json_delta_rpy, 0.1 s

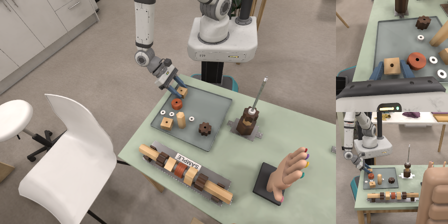R 426 -106 29, 19 69 -70, 96 -26 0, 48. Camera 951 47 656, -52 -24 -82, -23 96 -14

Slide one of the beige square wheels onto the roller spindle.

{}
